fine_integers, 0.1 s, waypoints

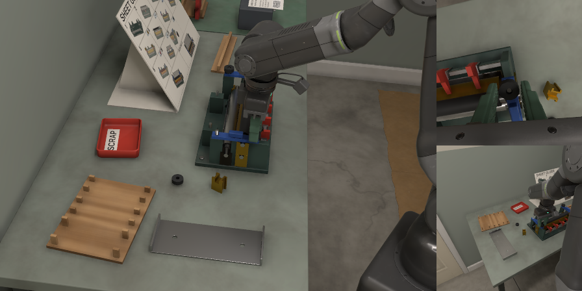R 512 11 114, 0 0 -100, -39 92 0, 30. Base. Camera 2 912 901, 44 -64 -63, -80 -59 5
51187,1086,11443,6282,-30768,62,3014,0,0,0

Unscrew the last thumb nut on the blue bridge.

51186,1091,11110,6481,-30730,69,3014,61,-44,4
